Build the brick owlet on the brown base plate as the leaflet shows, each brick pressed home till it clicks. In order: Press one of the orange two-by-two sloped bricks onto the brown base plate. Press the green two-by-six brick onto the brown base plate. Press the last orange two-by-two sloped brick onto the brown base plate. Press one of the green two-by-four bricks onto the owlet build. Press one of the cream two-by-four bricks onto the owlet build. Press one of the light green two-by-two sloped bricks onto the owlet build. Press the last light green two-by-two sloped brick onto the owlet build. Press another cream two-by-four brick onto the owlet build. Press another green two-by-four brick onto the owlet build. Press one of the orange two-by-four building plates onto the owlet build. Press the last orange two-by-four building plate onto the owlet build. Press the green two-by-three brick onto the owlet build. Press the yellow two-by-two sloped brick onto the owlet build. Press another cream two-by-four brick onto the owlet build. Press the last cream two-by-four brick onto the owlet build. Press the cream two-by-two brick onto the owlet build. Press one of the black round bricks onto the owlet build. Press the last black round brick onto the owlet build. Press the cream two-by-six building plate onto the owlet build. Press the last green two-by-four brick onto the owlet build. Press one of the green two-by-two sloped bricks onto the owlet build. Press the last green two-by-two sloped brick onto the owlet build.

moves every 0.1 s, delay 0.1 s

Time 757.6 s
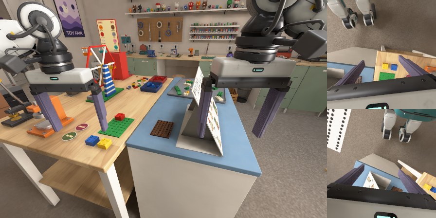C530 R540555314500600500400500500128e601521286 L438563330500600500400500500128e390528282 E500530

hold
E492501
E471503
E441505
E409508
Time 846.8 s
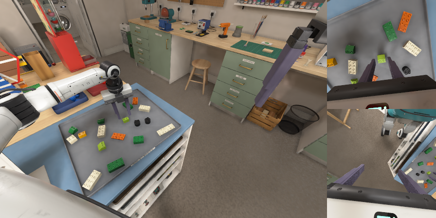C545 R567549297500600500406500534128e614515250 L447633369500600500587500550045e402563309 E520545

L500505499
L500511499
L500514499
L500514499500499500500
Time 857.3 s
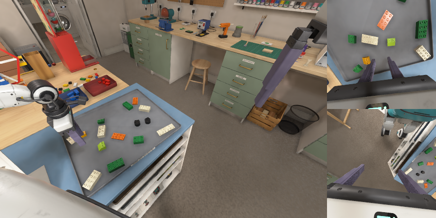C545 R567549297500600500406500534128e614515250 L408630330499600500553500415045e368536274 E520545

L534505496500501500500
L523507497500502500500
L512506499
L504504499
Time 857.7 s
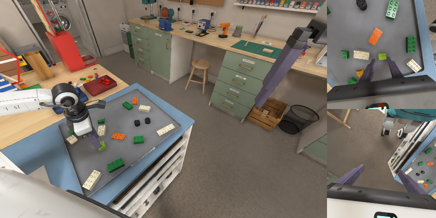C545 R567549297500600500406500534128e614515250 L426632328499600500551501414045e371544281 E520545

hold
hold
hold
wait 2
L501505501
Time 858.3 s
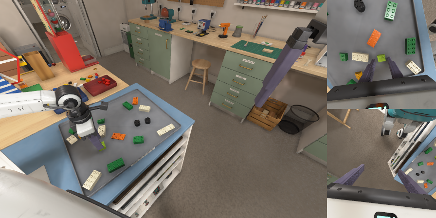C545 R567549297500600500406500534128e614516250 L427633328500600500550500413045e372545282 E520545

L501511501
L500514500
L500514499
L501510500
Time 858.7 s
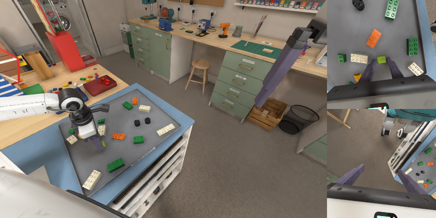C545 R567549297500600500406500534128e614516250 L427636328500600500550500414045e372546283 E520545

L500506500
L500503500
hold
hold
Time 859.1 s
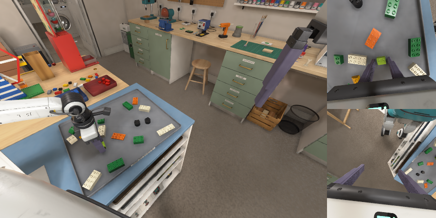C545 R567549297500600500406500534128e614516250 L427640328500600500550500414045e373547283 E520545

L500500500500500500460
L500500500500500500460
L500500500500500500460
L500500500500500500460
L500500500500500500490
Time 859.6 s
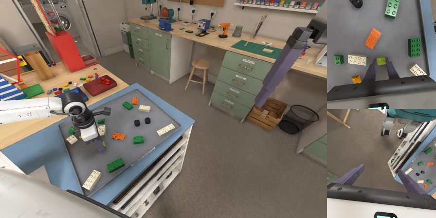C545 R567549297500600500406500534128e614516250 L427640328500600500550500414030e373547283 E520545

L500500500500500500490
L500500500500500500490
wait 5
L500494500
L500486500
L500473501
L499462502
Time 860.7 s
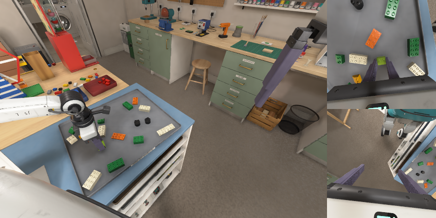C545 R567549297500600500406500534128e614516250 L427638328500600500550500414030e372546283 E520545

L499454504499499500500
L499451507499498500500
L498452509499497500500
L498457509
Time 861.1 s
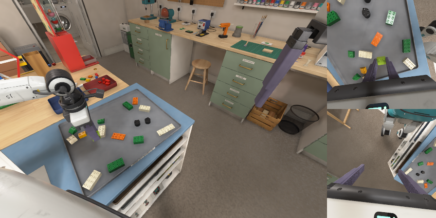C545 R567549297500600500406500534128e614516250 L427618330500600500551500414030e371542281 E520545

L499466507500499500500
L499476504500499500500
L499487502
L500495501
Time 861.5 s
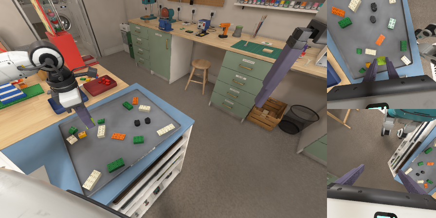C545 R567549297500600500406500534128e614516250 L426603333500600500554500416030e371541281 E520545

hold
hold
hold
B497500496
B488500483
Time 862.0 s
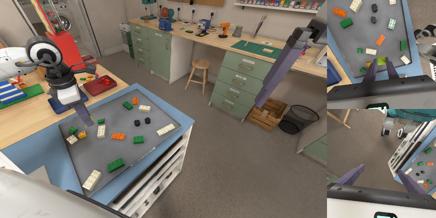C545 R567549297500600500406500534128e614516250 L426601333500600500554500416030e372541282 E520545

B477501466
R501499497 L501498499 B467501450
R501499497 B460502440
L501500500 B457502436
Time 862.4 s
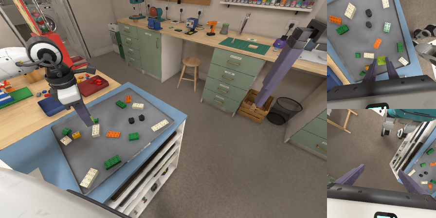C545 R567549297500600500406500534128e614515250 L427601333500600500554500416030e372541282 E520545

B459502439
B464502447
B473502459
L499501501 B484501475
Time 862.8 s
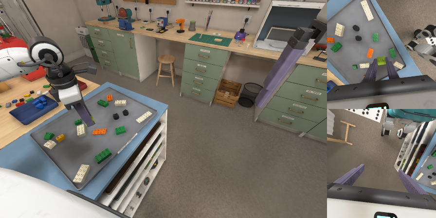C545 R567549297500600500406500534128e614516246 L427601334500600500554500416030e373541283 E520545

R499501502 L499501501 B496500494
R499501503 L499501501 B504500511
B509500526
L499500500 B513500539
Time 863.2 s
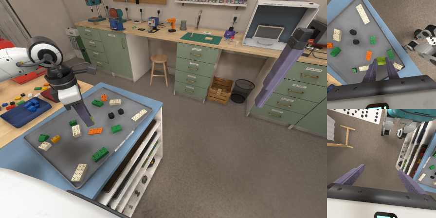C545 R566549297500600500406500534128e614516250 L426601333500600500554500416030e372541282 E520545

R499500500 L499500499500499500500 B516501550
L499500500 B518501559
R499500501 B520501566
B522501571
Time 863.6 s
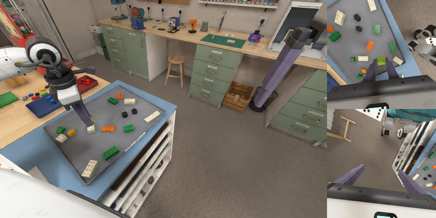C545 R566550297500600500406500534128e613516254 L426601333500600500554500416030e370541280 E520545

B523502572
R500500501 B522502570
B520501566
B518501559
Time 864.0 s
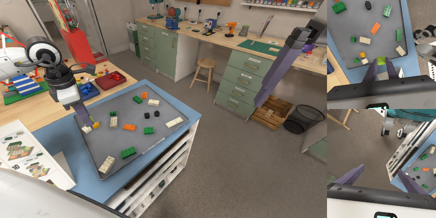C545 R566549298500600500406500534128e614515250 L426601333500600500555500416030e371541281 E520545

B515501548
B511501536
R500500499 B507500523
R501500498 L501500499
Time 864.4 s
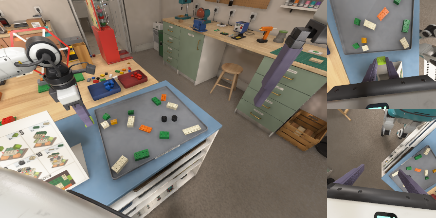C545 R566550298500600500406500534128e614515250 L426601333500600500554500416030e372541281 E520545

L502500500
hold
hold
hold
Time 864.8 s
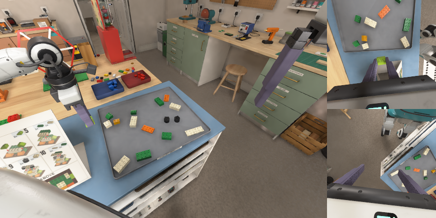C545 R567550297500600500406500534128e614516250 L427601333500600500554500416030e372541282 E520545

L497501505
L493502511
L486504521
L480505531
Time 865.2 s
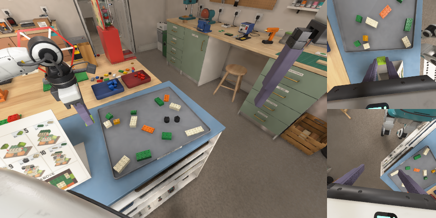C545 R566550297500600500406500534128e614516250 L425602336500600500554500416030e372542283 E520545

L476506539
L474507543
L473507545
L472507545
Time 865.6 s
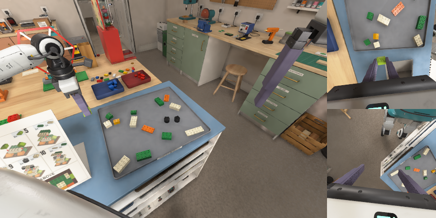C545 R566550297500600500406500534128e614516250 L415605352501600499555499416030e376546288 E520545

L472507546
L471507544
L465508531
L459509516
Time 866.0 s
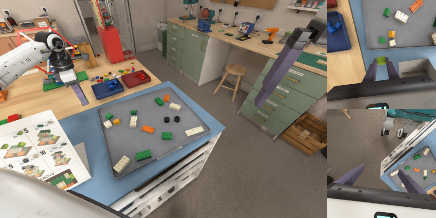C545 R566550297500600500406500534128e614516250 L405607369501600499554498416030e385551299 E520545

L457508494
L459507475501501501500
L460506466
L460506465
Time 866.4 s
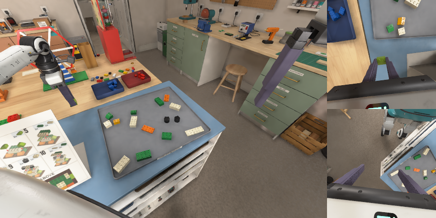C545 R567550297500600500406500534128e614516250 L385612369500600500554500416030e381549294 E520545

L461507466
L461507466
L461507466
L461507465
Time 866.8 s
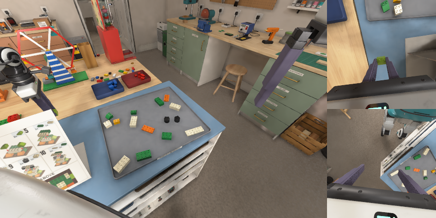C545 R566550297500600500406500534128e614516250 L367615354500600500554500416030e370540279 E520545

L461507465
L461507466
L461507466e496487481
L460507466e497491482
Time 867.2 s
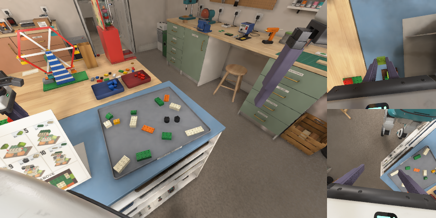C545 R566550297500600500406500534128e614516250 L350618339500600500554500416030e367529269 E520545

L460507466e498492486
L461507465e499492490
L461507466e499497491
L461507466e499500495
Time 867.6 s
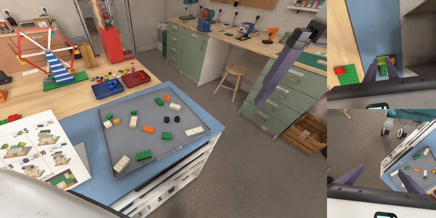C545 R566550297500600500406500534128e614516250 L335621326500600500554500416030e366526262 E520545

L464507469e499503498
L468508471e499506499
L476510479
L484510487
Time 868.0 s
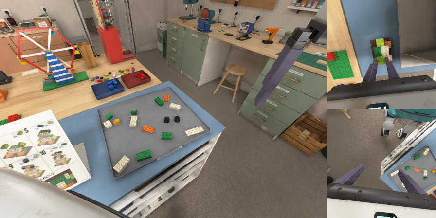C545 R566550297500600500406500534128e614516250 L317625310501600500554500416030e365527261 E520545

L492507494
L498504497
hold
L500500500
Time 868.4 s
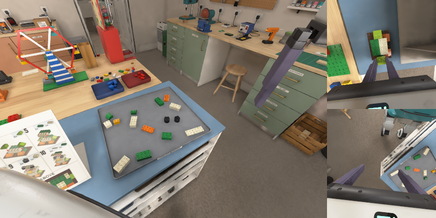C545 R567550297500600500406500534128e614516250 L313628306500600500554500416030e365530262 E520545

hold
hold
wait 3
L500504501
L499507501500501500500
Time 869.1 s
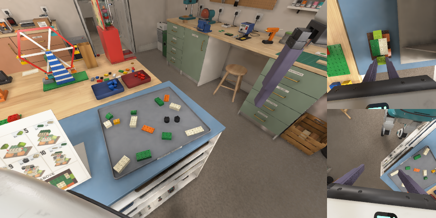C545 R566550297500600500406500534128e614516250 L313628306500600500554500416030e365530262 E520545

L499510501
L500512501
L501510501
L501506501
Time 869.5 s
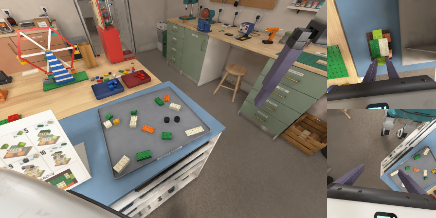C545 R566550297500600500406500534128e614516250 L313633307500600500553500415030e366532265 E520545

L501505500
L500505500
L500505500
L500507500
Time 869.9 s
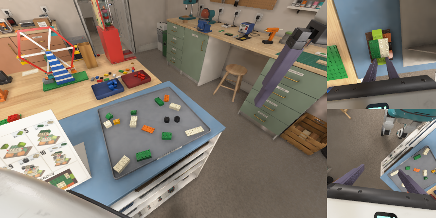C545 R566550297500600500406500534128e614516250 L313635307500600500553500415030e366533266 E520545

hold
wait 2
L500502500
L500501500500500500515
L500500500500500500512
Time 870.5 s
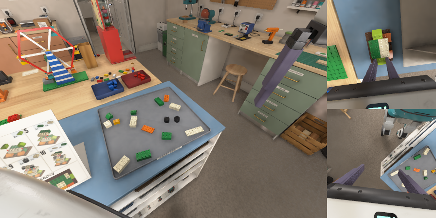C545 R566550297500600500406500534128e614516250 L312635307500600500553500415030e366534266 E520545

hold
hold
hold
hold
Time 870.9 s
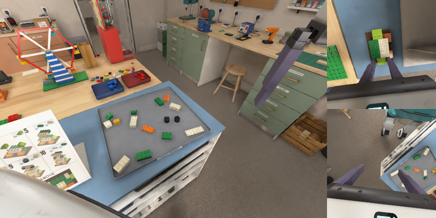C545 R567550297500600500406500534128e614516250 L313635307500600500553500415042e366534266 E520545

L500499500
L500494500
L501486500
L508477503500499500500
L517473508
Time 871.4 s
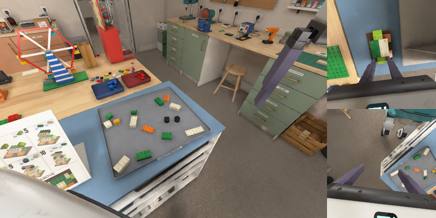C545 R566550297500600500406500534128e614516250 L313631307500600500553500415042e366532264 E520545

L531481517500498500500
L543493523500496500503
L548500526500496499500e501493498
L549502526500496499500
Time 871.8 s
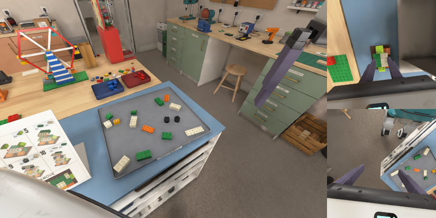C545 R566550297500600500406500534128e614516250 L326624314499600500556501417042e366523259 E520545

L549502526500496499500
L549502526500496500500
L549503526500496500500
L549503525500496499500
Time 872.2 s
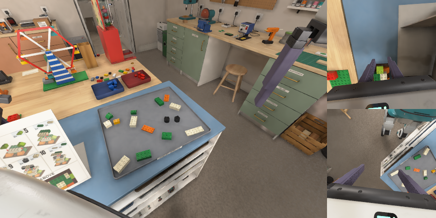C545 R566549297500600500406500534128e614515250 L347625325499600500561500421045e366522261 E520545

L549503526500496499500
L548502526500496499500
L549502526500496499500
L549502525500497500500
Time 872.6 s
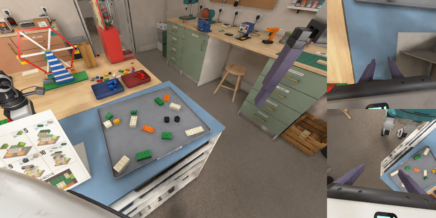C545 R566549297500600500406500534128e614515250 L371626338500600500566500425045e367528268 E520545

L549503525500497500500
L548502526501496500500
L549502526501496500500
L549502525500496500500
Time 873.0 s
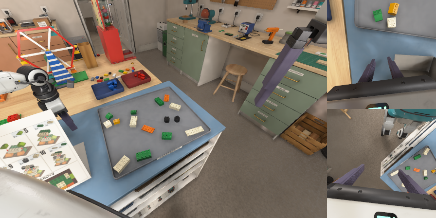C545 R566549297500600500406500534128e614515250 L393627349500600500570500429045e370540278 E520545

L550503518500496500500e518524527
L550503508500496500500
L546502488500496500500
L541502469500496499500
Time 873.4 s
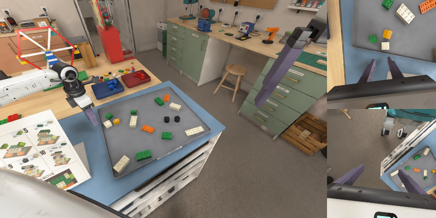C545 R566549297500600500406500534128e614515250 L415628355500600500575500433045e377551290 E520545

L536502459501496499500
L535503456500496499500
L535503457499496500500
L535503457499496500500
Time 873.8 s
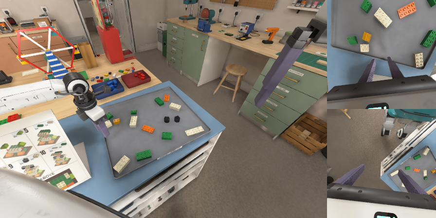C545 R566549297500600500406500534128e614515250 L431629337500600501579501438045e376551288 E520545

L535503457499496499500
L535503457499497499500
L533503460499497499500
L529503463499497500500
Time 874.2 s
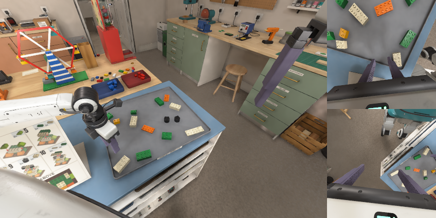C545 R566549297500600500406500534128e614515250 L445630321500600501581501442045e378554289 E520545

L523505472500497500500
L516507481
L508506490499499500500
L503504497
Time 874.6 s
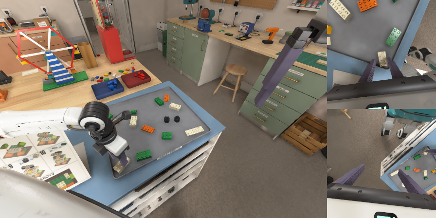C545 R566549297500600500406500534128e614515250 L456632308500600501584501445045e382561292 E520545

hold
hold
hold
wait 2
L499506500
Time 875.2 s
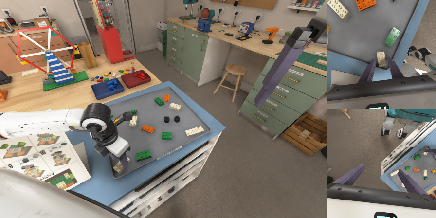C545 R566549297500600500406500534128e614515250 L456633307500600500584500446045e383562293 E520545

L499511499
L500513499
L500513500
L500511500
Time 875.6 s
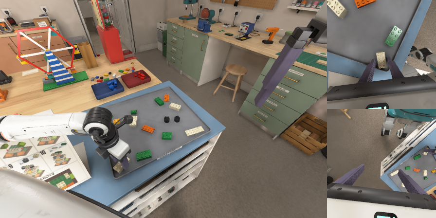C545 R566549297500600500406500534128e614516250 L456637307500600500584500446045e383563292 E520545

L500506500
L500503500
hold
L500500500
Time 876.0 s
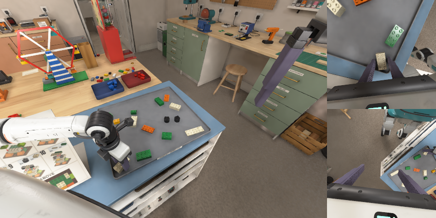C545 R566549297500600500406500534128e614515250 L456640307500600500584500446045e383564292 E520545

L500499500500501499460
L500500500500501500460
L500500500500500500460
hold
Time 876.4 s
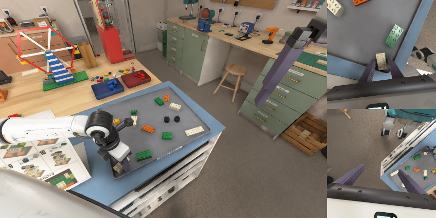C545 R567549297500600500406500534128e614515250 L456640307500600500583500445041e383564292 E520545

L500500500500500500469
hold
hold
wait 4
L500494500
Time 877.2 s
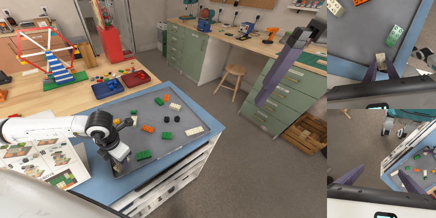C545 R566549297500600500406500534128e614515250 L456640307500600500584500445030e383564292 E520545

L499487501
L496477505
L491471512500501500500
L482479525500502500500
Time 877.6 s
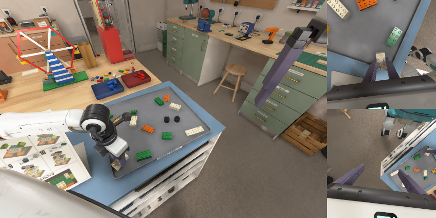C545 R566549297500600500406500534128e614516250 L455633309500600500583500445030e382562292 E520545

L473490537499503500500
L470496542500504500500
L470498543501504500500
L469498543501504501500
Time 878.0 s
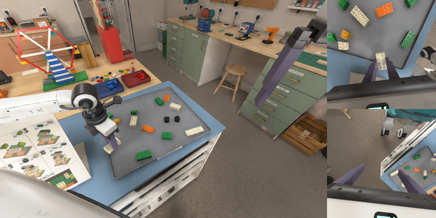C545 R566549297500600500406500534128e614515250 L443628325500600500580499441030e378554289 E520545

L469498543501504500500
L469499543501504500500
L468499542500504501500
L468499541500504501500e506501508
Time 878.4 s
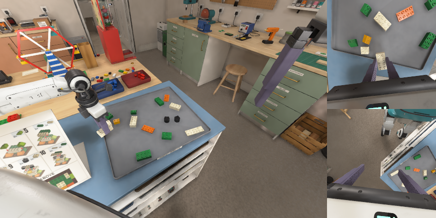C545 R566549297500600500406500534128e614516250 L431628341501600500577499436030e377553289 E520545

L467499538501504501500
L460499521501504501500
L454499502501504500500
L452498487501504500500
